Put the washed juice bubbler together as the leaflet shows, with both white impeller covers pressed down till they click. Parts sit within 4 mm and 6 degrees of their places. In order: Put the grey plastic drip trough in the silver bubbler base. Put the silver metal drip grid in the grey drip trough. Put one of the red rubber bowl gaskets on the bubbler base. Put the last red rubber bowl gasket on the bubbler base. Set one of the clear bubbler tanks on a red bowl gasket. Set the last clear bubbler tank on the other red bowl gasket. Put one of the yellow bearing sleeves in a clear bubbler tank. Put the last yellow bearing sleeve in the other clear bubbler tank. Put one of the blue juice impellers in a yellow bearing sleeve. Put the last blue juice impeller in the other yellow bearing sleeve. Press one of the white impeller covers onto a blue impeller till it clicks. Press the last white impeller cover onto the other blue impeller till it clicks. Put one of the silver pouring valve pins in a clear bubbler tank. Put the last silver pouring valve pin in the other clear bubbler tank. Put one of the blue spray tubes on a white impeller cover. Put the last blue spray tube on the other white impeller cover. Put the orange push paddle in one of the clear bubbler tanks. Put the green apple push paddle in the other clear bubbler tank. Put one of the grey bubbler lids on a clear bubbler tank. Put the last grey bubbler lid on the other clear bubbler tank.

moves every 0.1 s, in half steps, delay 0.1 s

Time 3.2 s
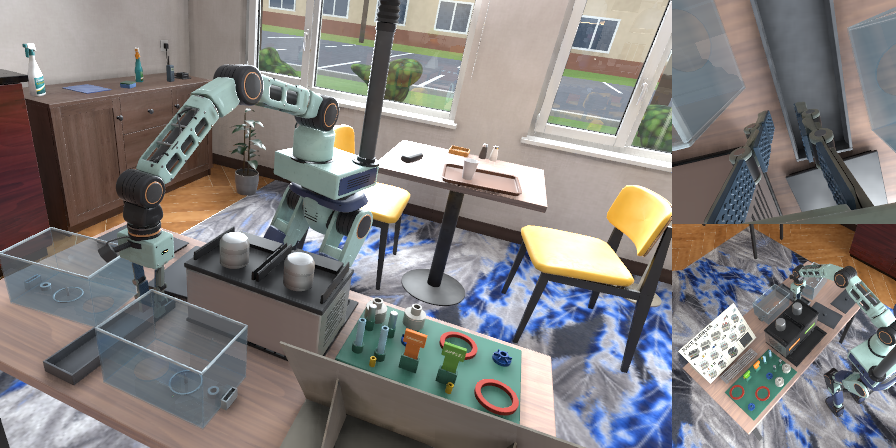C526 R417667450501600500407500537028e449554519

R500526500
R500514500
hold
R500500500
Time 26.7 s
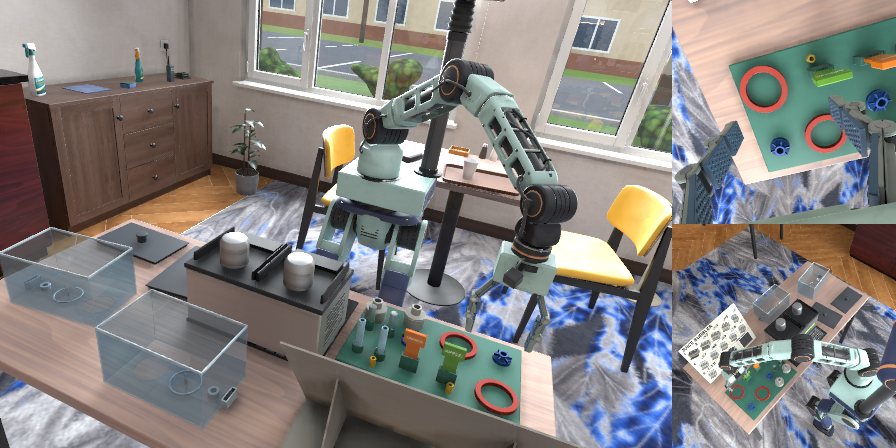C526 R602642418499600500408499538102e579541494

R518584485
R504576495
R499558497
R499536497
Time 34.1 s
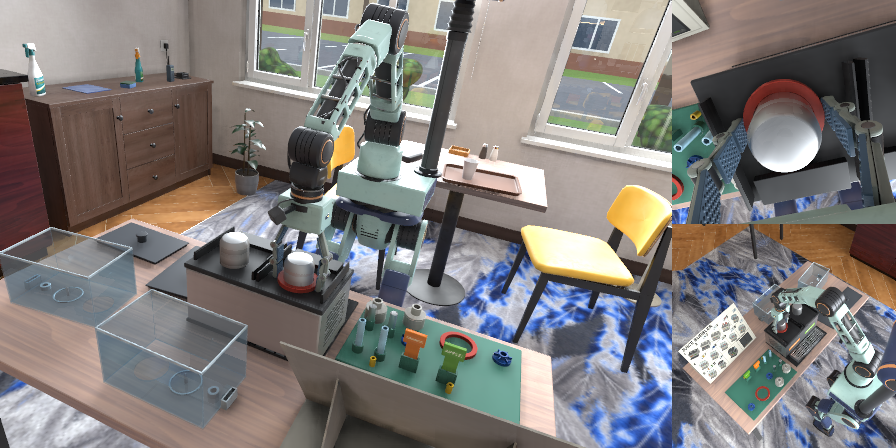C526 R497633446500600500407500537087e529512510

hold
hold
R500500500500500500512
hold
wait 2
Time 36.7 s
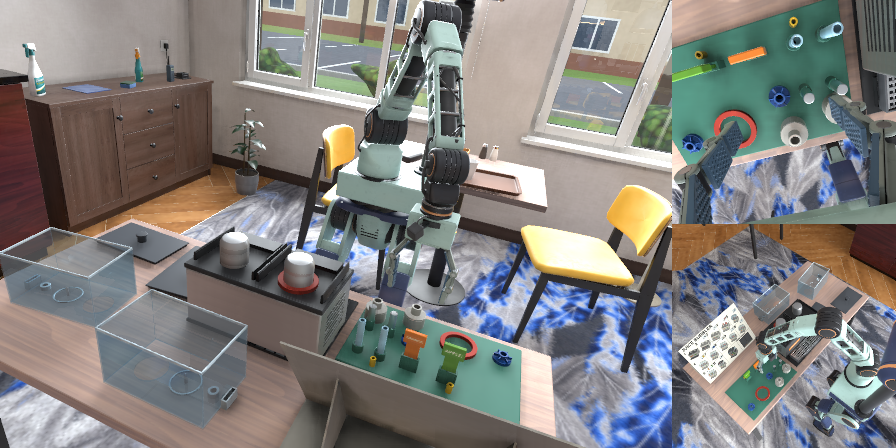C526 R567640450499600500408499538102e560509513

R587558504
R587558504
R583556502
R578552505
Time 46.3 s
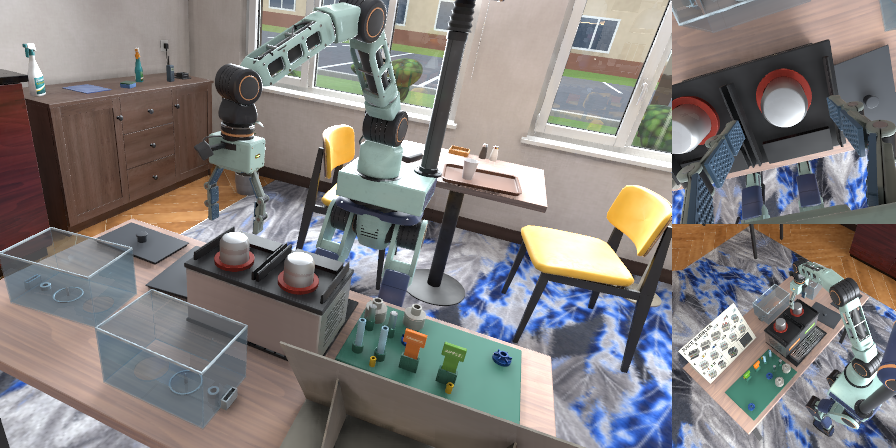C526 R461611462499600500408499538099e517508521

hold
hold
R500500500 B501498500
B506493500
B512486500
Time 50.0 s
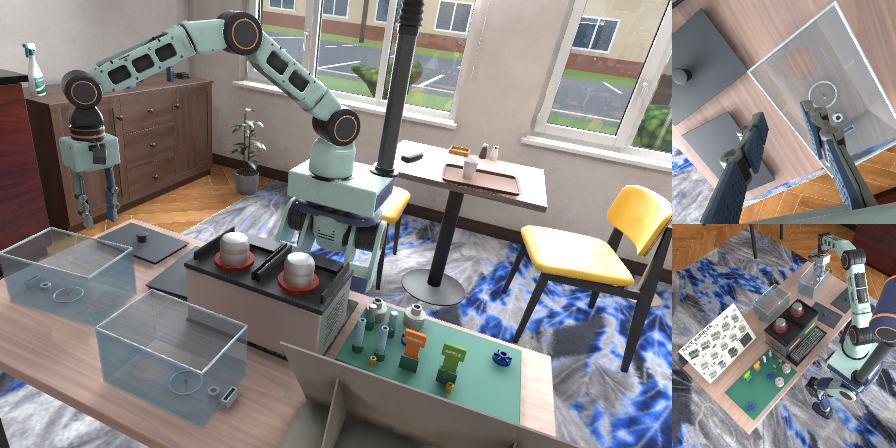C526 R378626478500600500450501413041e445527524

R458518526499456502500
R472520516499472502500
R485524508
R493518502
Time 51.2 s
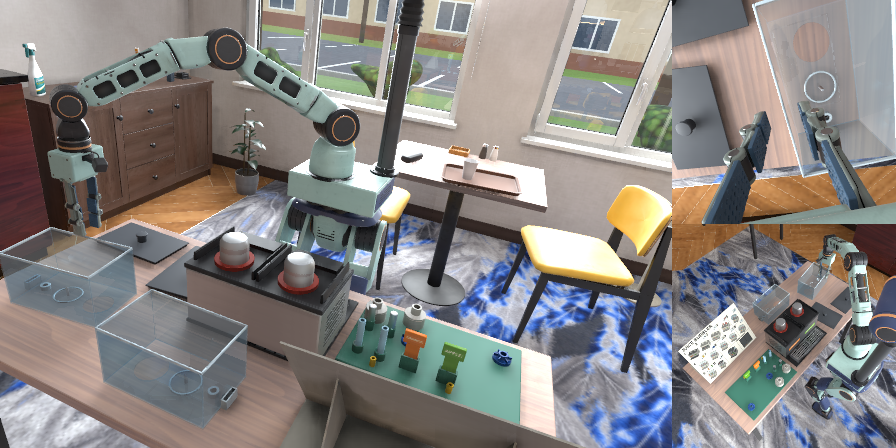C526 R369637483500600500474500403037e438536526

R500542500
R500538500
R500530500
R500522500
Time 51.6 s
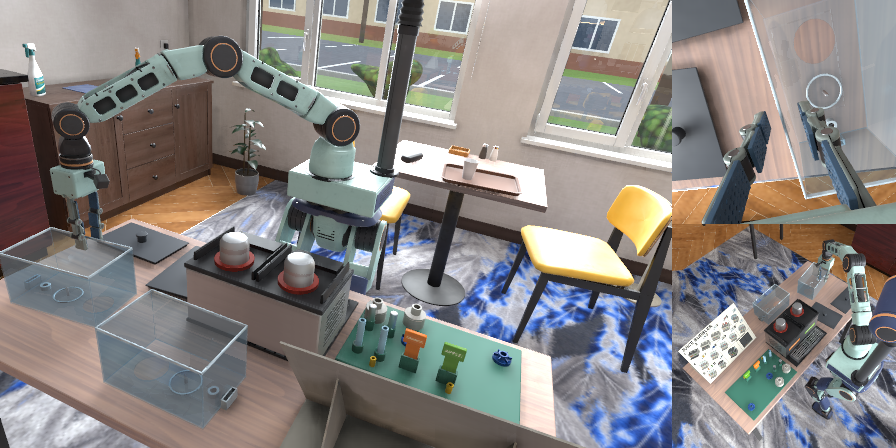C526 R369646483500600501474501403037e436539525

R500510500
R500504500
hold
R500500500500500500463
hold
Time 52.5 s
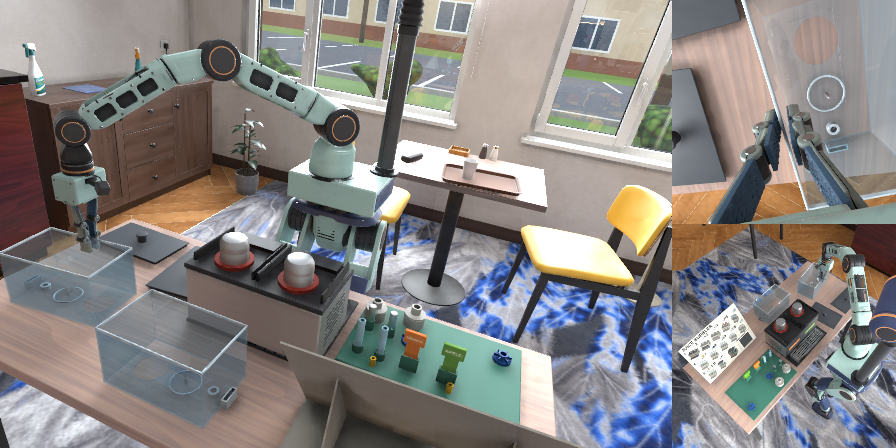C526 R369648483500600500474500403003e436540525

hold
hold
hold
hold
R503478499
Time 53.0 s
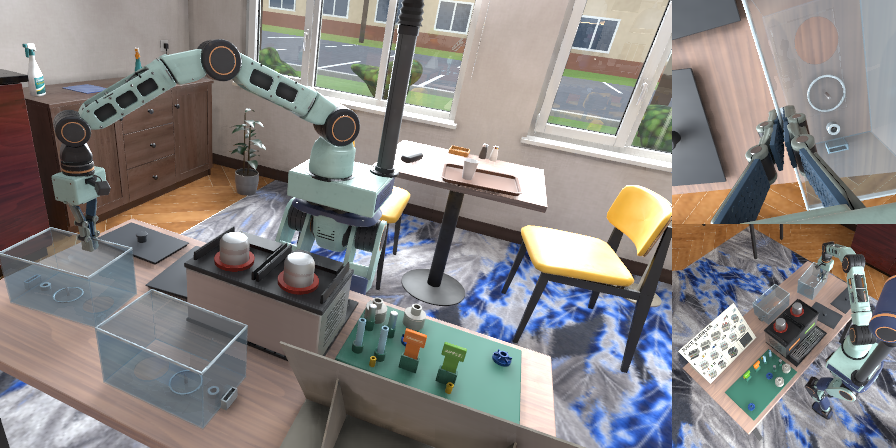C526 R369648483500600500474500403002e436540525

R509454497500502500500
R530434493498508499500
R550424489497516501500
R563414487497522501500
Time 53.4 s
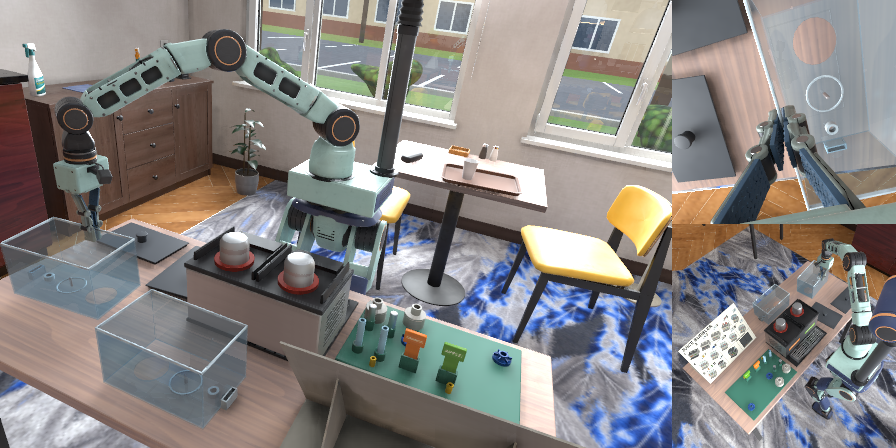C526 R375636482500600501468501405003e442530525

R568414487498522499500
R570416487498522499500
R568416487498522499500
R570412487498522499500
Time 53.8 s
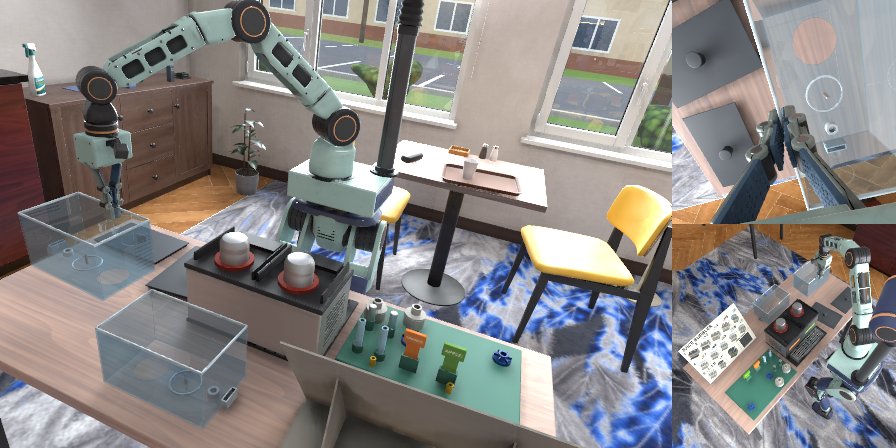C526 R390619479500600501452500412003e455514527

R570416487498522499500
R574422487498524499500
R579426484498526499500
R583436484498528499500
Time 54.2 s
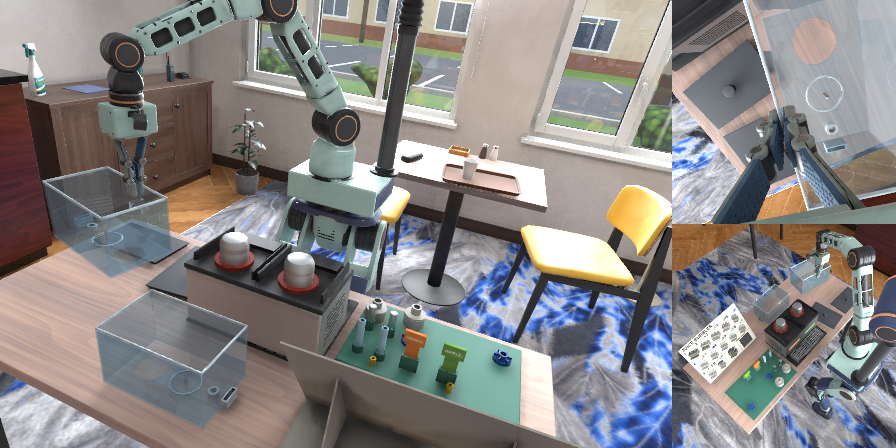C526 R406602476500600501437501423003e469503530

R590444482498528499500
R595452481498528499500
R597458482498530499500
R601464481498530499500
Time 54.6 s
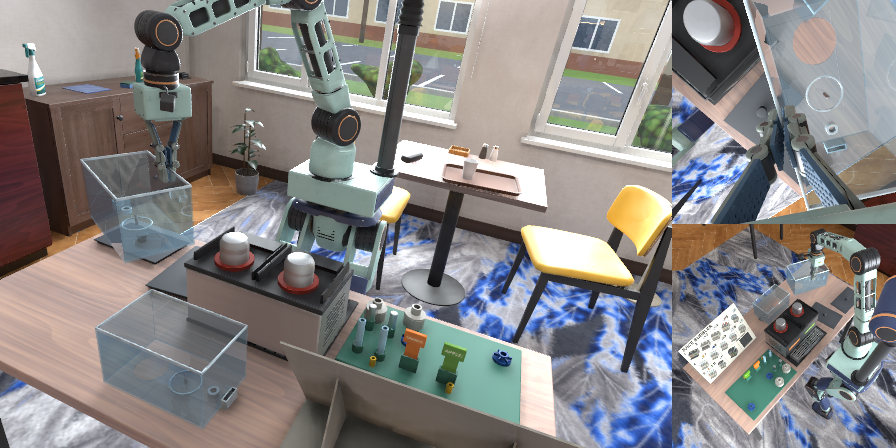C526 R427592472500600501420501439003e483495534

R601468481498528499500
R599474480500530500500
R594482483500530500500
R599488482498532499500
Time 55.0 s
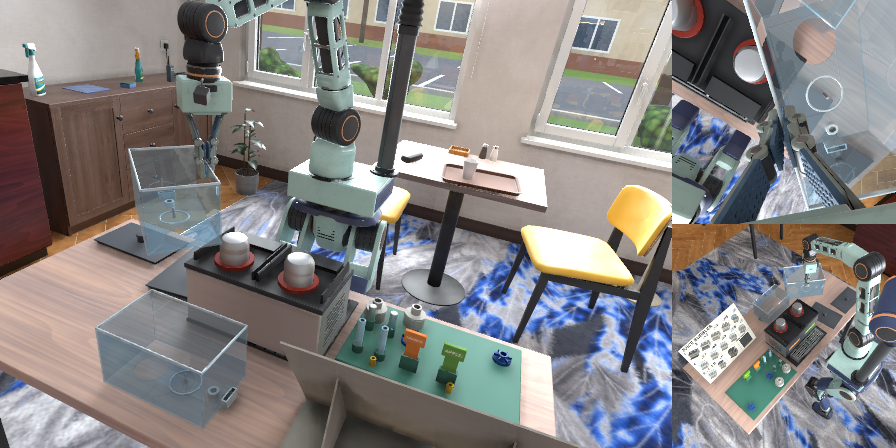C526 R448587468500600501409501460003e494491538

R601492481497534501500
R606494480499534502500
R606496480500532500500
R606496480498532499500
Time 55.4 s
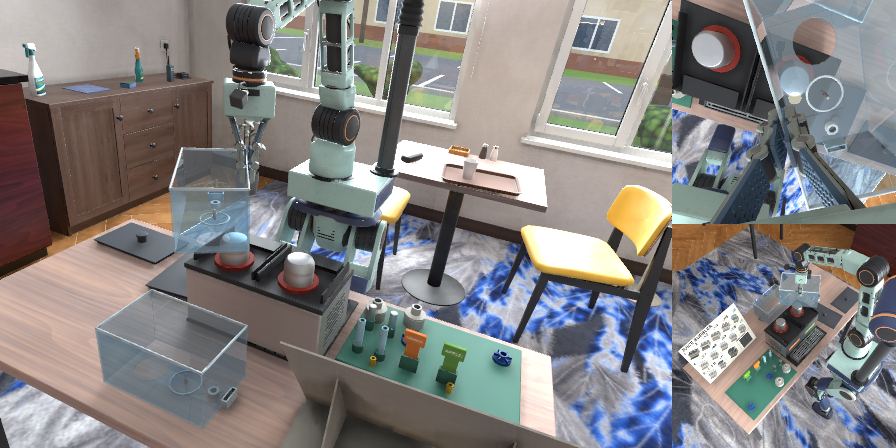C526 R471586464500600501401500485003e502489541

R606494480497534501500
R606494480497534501500
R604496480500532500500
R603496482500532500500
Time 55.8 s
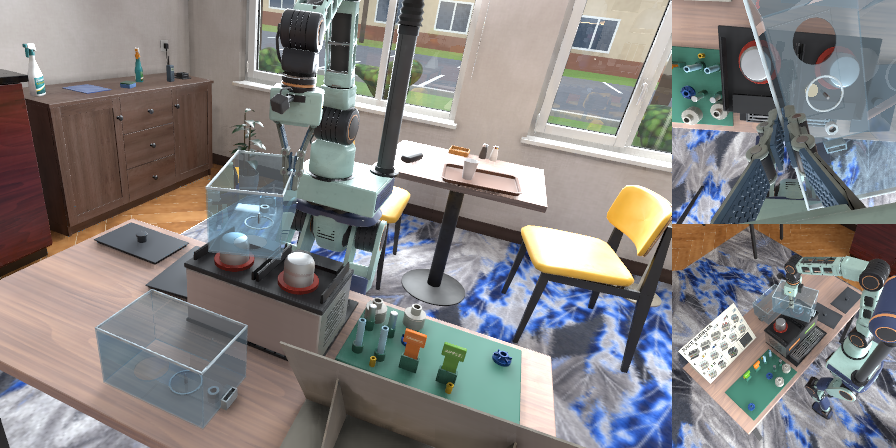C526 R494586460500600501401500511003e506489542

R604496480500534500500
R599496482497532501500
R585500484499528502500
R558508490500518500500
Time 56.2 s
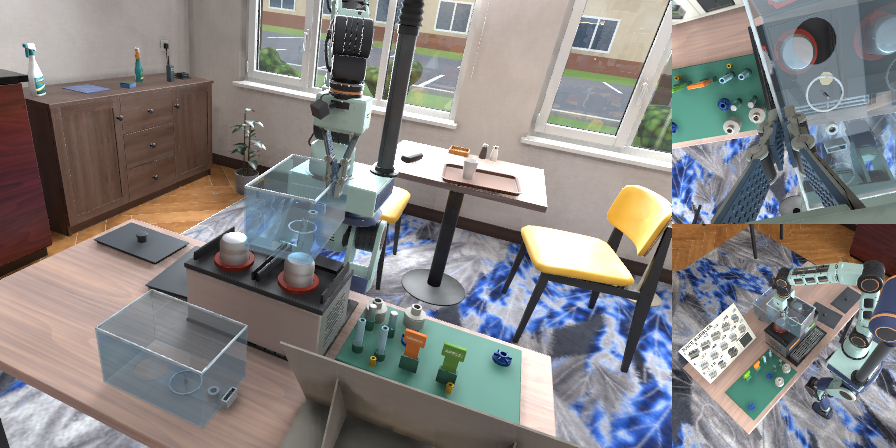C526 R516586456500600500406500535003e509489539

R527516494
R509516499500502500500
R502508501
hold
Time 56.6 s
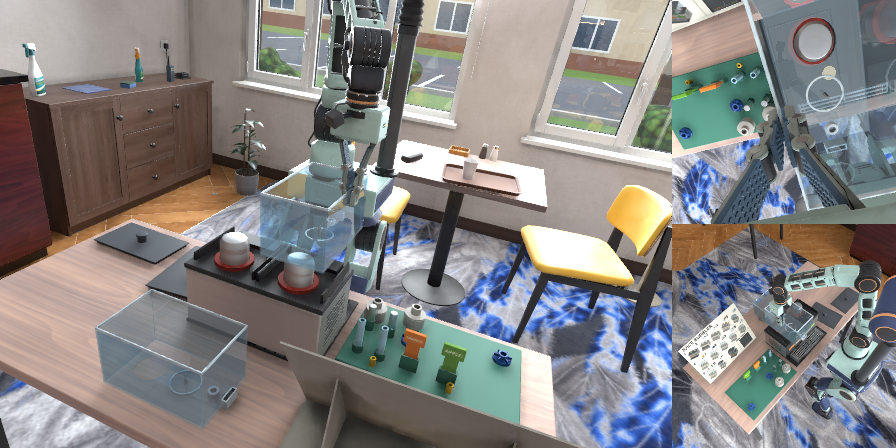C526 R520589455501600500408501538003e509490537

R497498501
hold
hold
R499506502502498507500
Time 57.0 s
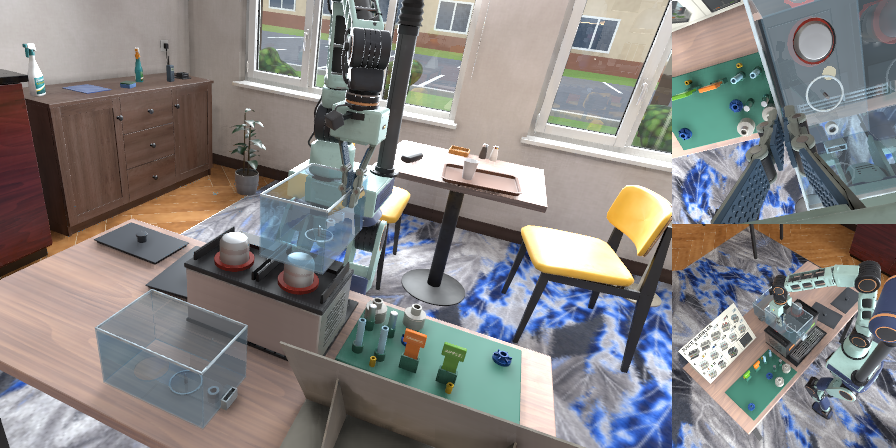C526 R519589455501600500408501538003e509490537

R501516504503498511500
R503520503
R501520503
R499526502
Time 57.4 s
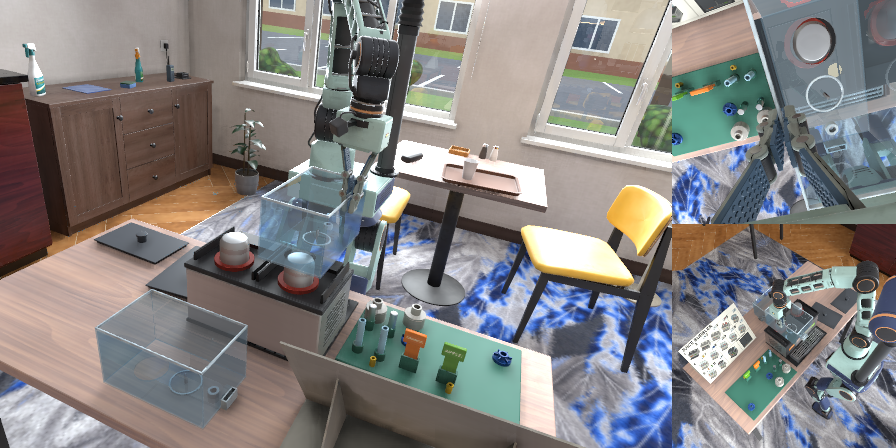C526 R520594456497600501407497537003e509490535

R497532501
R500538500
R500540500
R499534502
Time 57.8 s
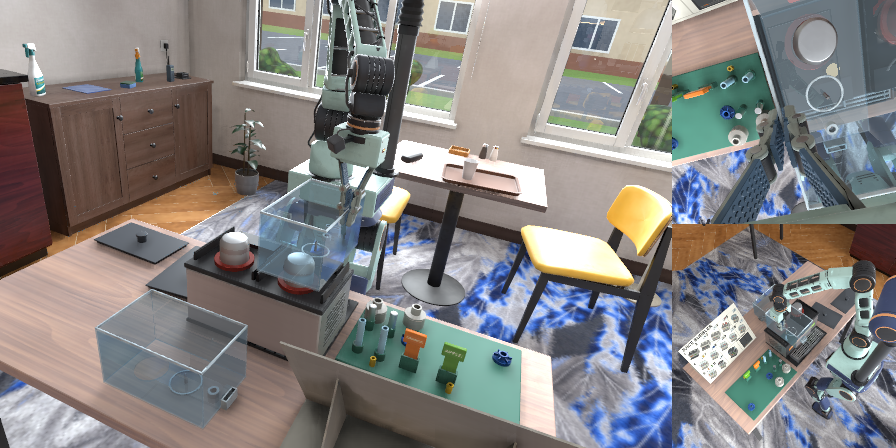C526 R520602456497600501407497537003e508491532

R499522502
R499510502
hold
hold
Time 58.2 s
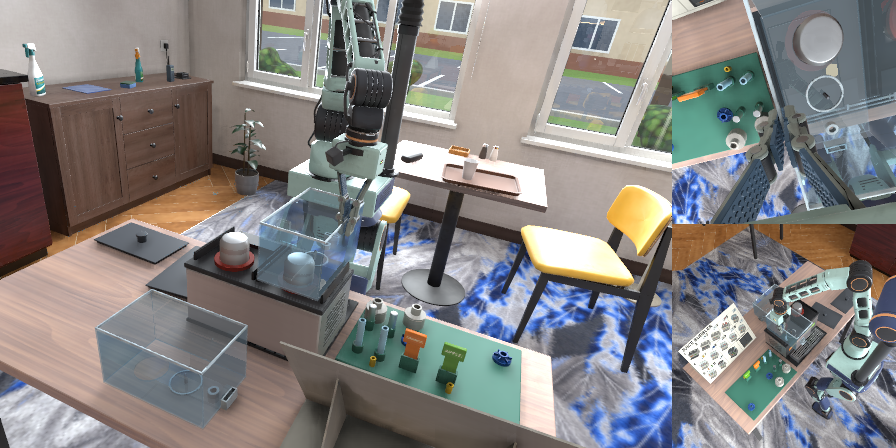C526 R520606456497600501407497537003e508492530

R500502500499500502516
hold
hold
hold
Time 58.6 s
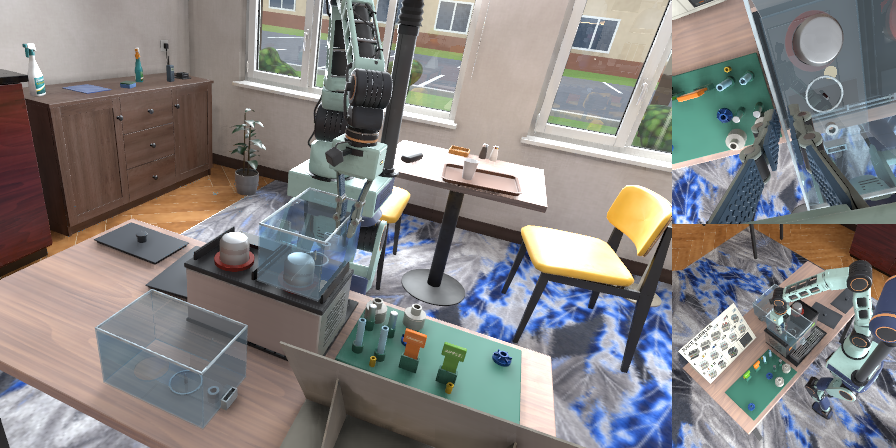C526 R519606456497600501407497537022e508492530

hold
hold
R500486500
R500462500
R496436499
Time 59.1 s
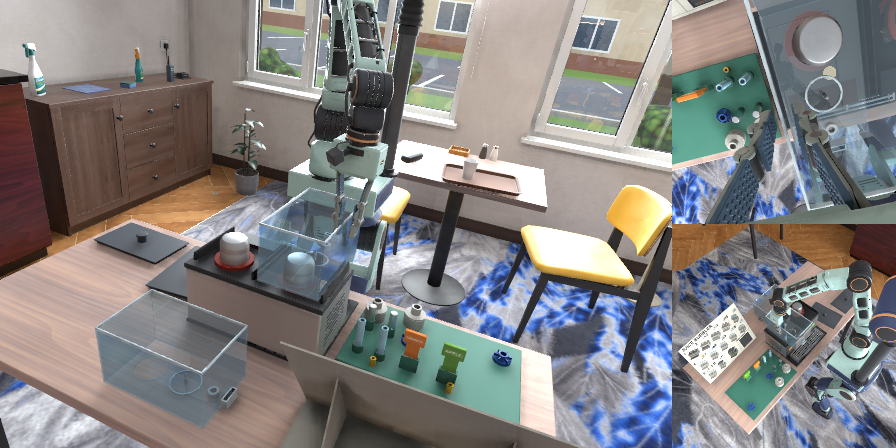C526 R519604456496600501407496537022e508491532

R491418497
R476428490501512498500
R456460481501530498500
R434484472500546500504
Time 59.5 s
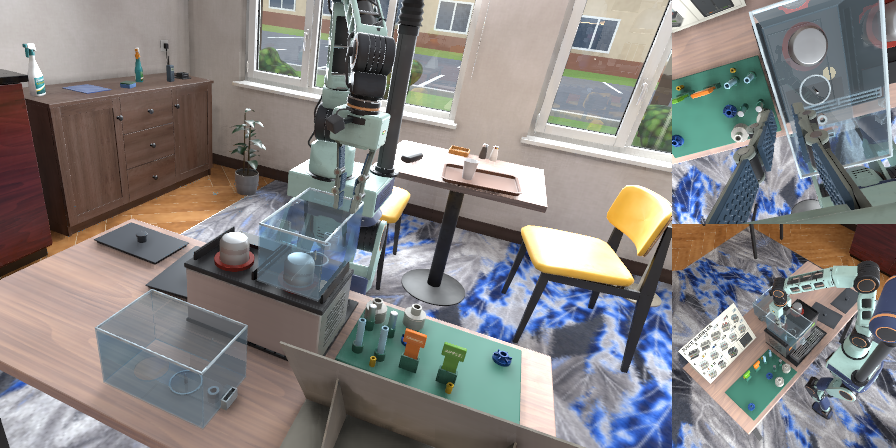C526 R516589454497600500410497543022e508490536

R418494467500556500500
R413498463500558500503
R410500461500560500500
R410500461498560499500
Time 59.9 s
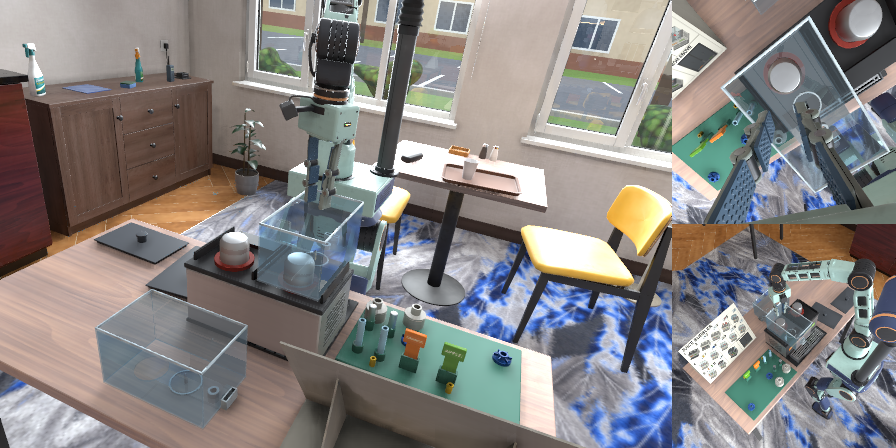C526 R498587447498600502435497576028e504493528

R408500461498560499500
R411504462498558499504
R419512465497558501500
R424528468499554502500
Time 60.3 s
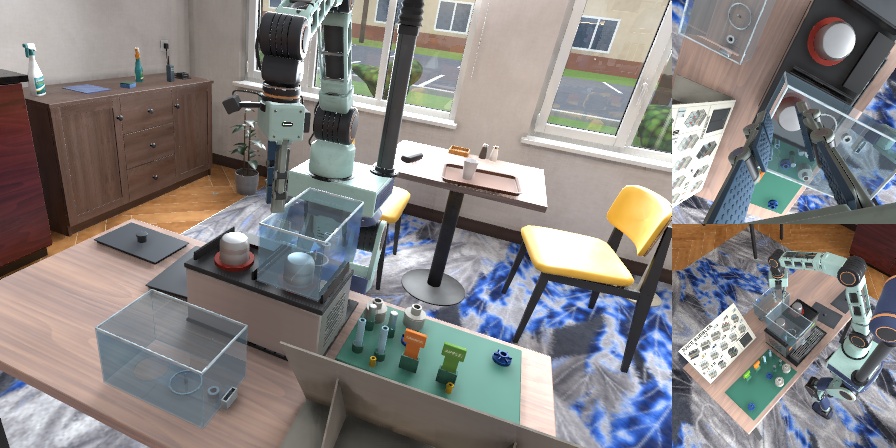C526 R479588438500600502475498597032e498498519

R428550470499546502500
R434572472497538501500
R442588477497532501500
R454594480497528501503
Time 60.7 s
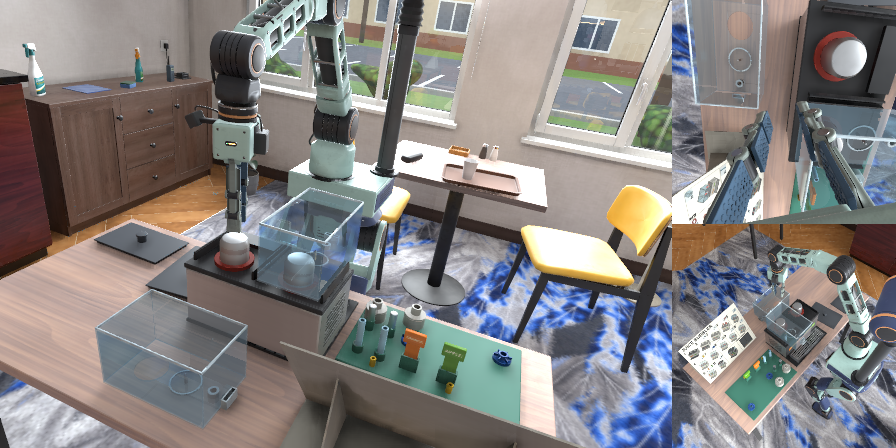C526 R463600432500600502509498600032e491505508

R456598479497528501500
R458594482497528501504
R457592484497528501500
R466580487497522501500
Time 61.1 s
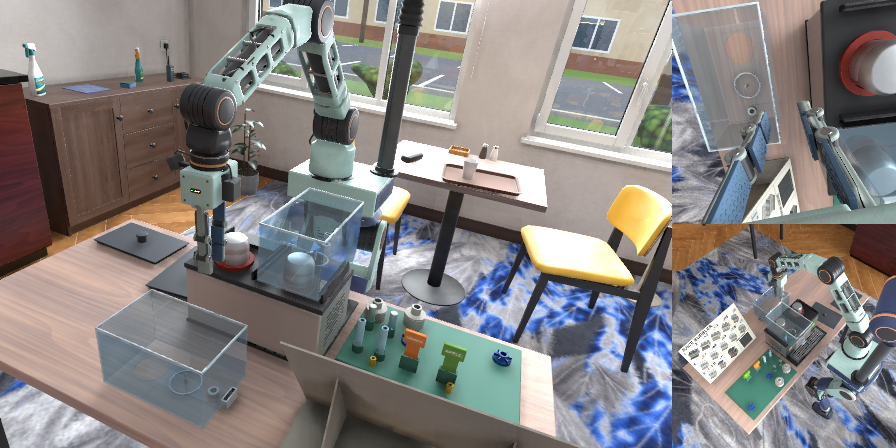C526 R454621428500600501530499595036e486516498

R482556490497510501500
R495534496
R500514500
R500502500
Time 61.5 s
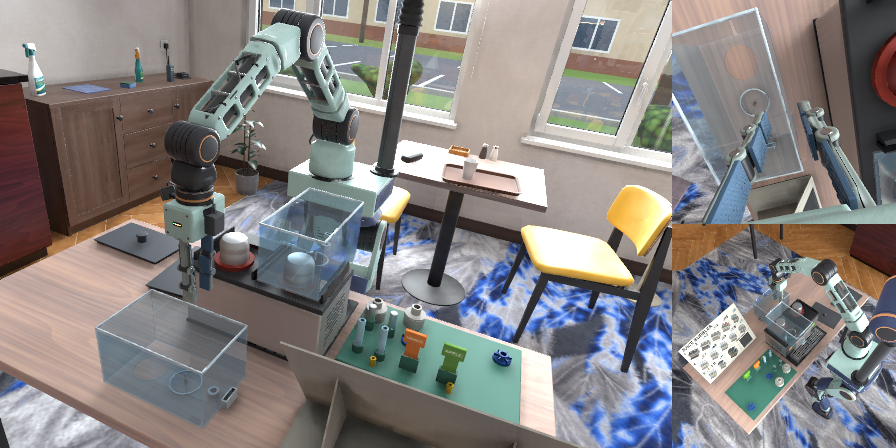C526 R450632426500600500537499593036e484520495

R500498500500500500500
hold
hold
R502518501
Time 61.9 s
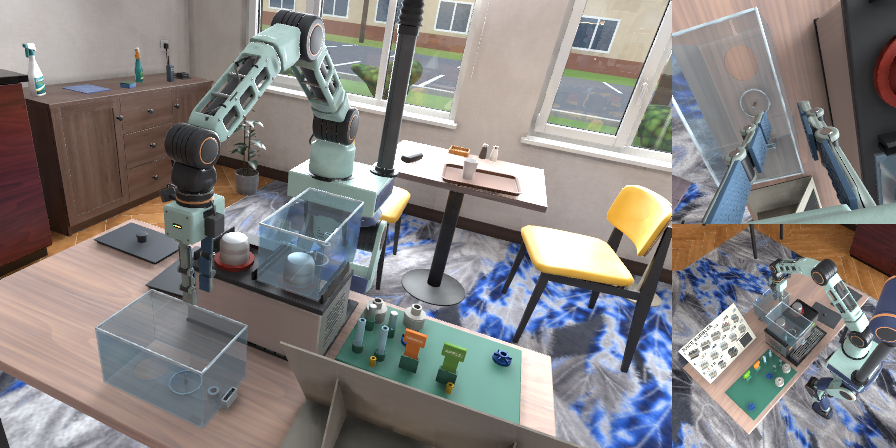C526 R450632426500600500537500593036e484520495

R502534501
R502544501
R501546498
R501542498
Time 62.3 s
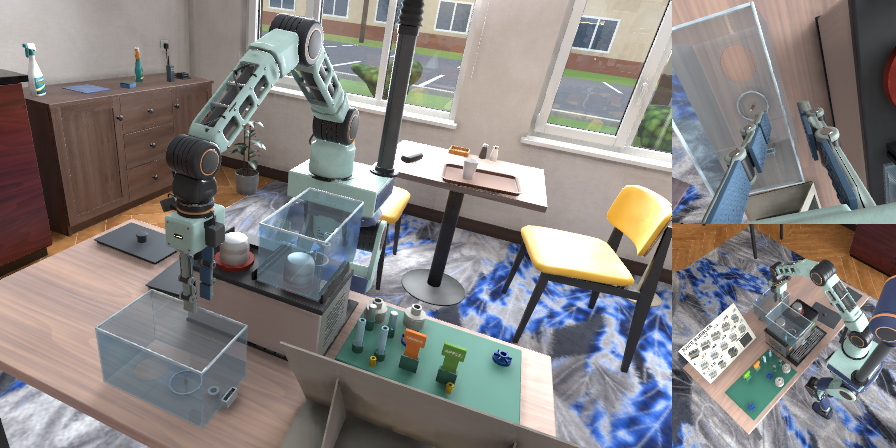C526 R450640426500600501537499593036e483524492

R500538500
R500530500
R500522500
R500510500
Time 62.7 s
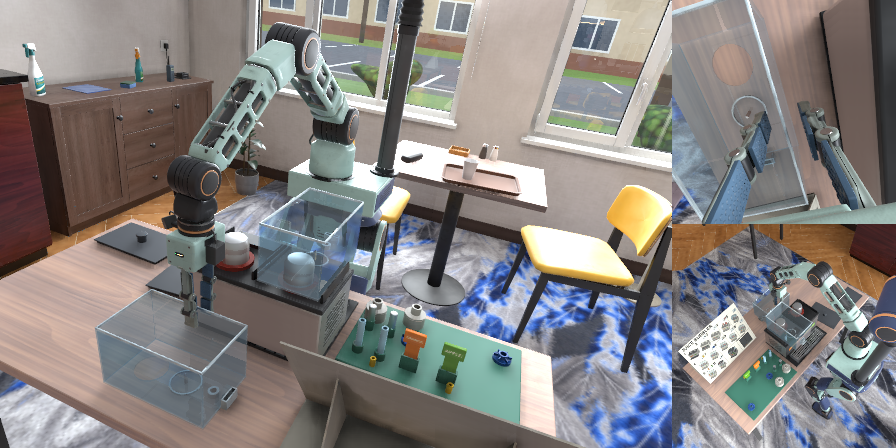C526 R450648426500600501537499593036e482527490

hold
hold
R500500500499500502464
hold
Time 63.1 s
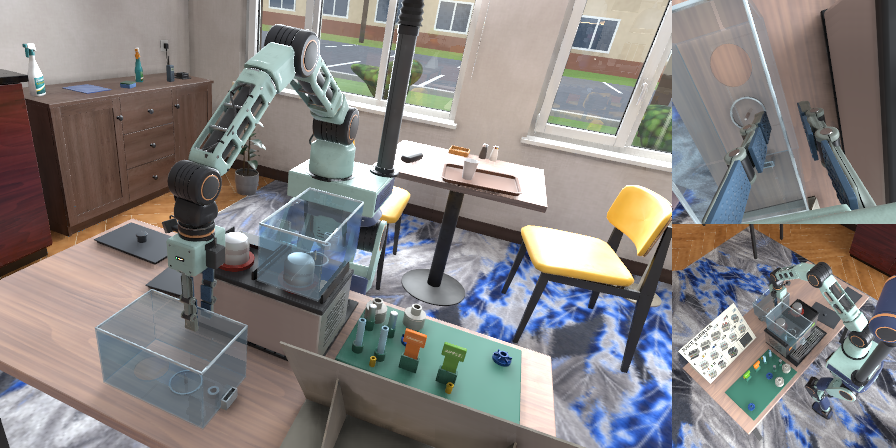C526 R450648426500600500537500593036e482527490

hold
hold
hold
hold
